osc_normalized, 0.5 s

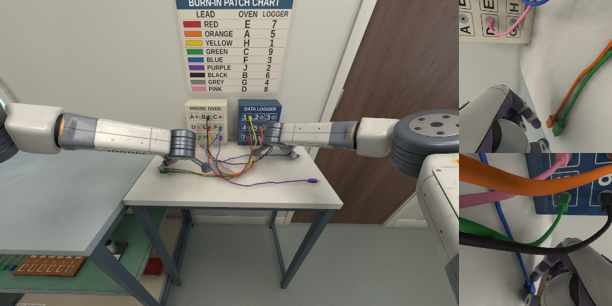R 696 -285 13, -4 -71 -71, 100 -5 0, 7, tips 15 31 124, 15 62 125, 6 44 74, -10 41 66, -21 40 59. L 586 248 44, 2 71 -70, -100 3 0, 7, tips 15 -31 124, 16 -62 125, 7 -44 74, -10 -40 66, -22 -40 59. Base. Head 0 34. Camera 138 0 400, 83 0 -56, 0 -100 0

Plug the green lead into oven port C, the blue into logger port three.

[0.000, 0.000, 0.000, 0.000, 0.000, 0.000, 0.85, 0.000, 0.000, 0.000, 0.000, 0.000, 0.000, 0.000, 0.000, 0.000, 0.000, 0.000, 0.000, 0.000, 0.000, 0.000, -0.026, 0.200, -0.149, 0.000, 0.000, 0.000, 0.78, -0.001, 0.013, 0.000, 0.001, -0.013, -0.001, 0.000, 0.000, 0.000, 0.000, 0.000, 0.000, 0.000, 0.000, 0.000, 0.000, 0.000, 0.000, 0.000, 0.000]
